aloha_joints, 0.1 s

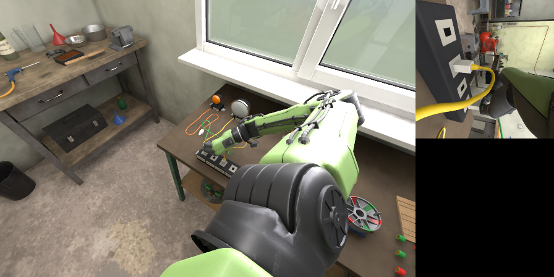R joints -45 76 85 45 -15, 371 -438 80, 82 3 -58, -1 100 5, 0, tips 12 41 124, 16 57 127, 7 43 66, -10 41 58. Torso joints 721. Base. Head -54 50. Camera 93 -60 693, 38 -53 -76, -81 -58 0
[-0.788, 1.331, 1.490, 0.782, -0.264, 0.00, 0.012, 0.041, 0.124, 0.016, 0.057, 0.127, 0.007, 0.043, 0.066, -0.010, 0.041, 0.058, 0.721, 0.000, 0.000, 0.000, -0.951, 0.870]

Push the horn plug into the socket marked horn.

[-0.791, 1.321, 1.484, 0.767, -0.266, 0.00, 0.017, 0.057, 0.119, 0.019, 0.037, 0.120, 0.007, 0.043, 0.064, -0.010, 0.042, 0.056, 0.721, 0.000, 0.000, 0.000, -0.951, 0.870]
